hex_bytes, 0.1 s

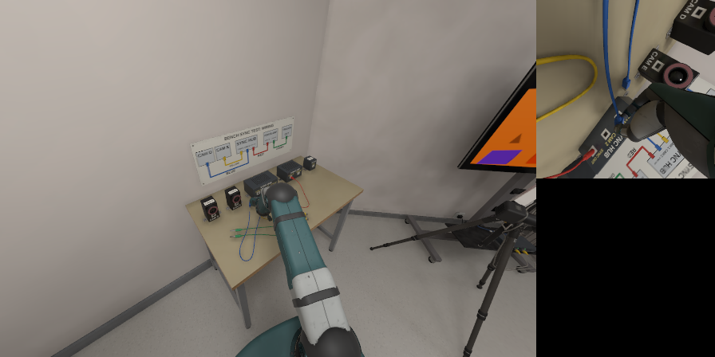R -41 758 820, 39 33 86, -91 30 30, 2, tips 15 35 124, 16 59 125, 7 45 63. Base. Head -20 37. Camera 821, 0 60 80, 100 0 0

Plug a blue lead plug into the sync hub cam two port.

7FE7C683080274E6A1FFF800800800800800800800800800800800800800800
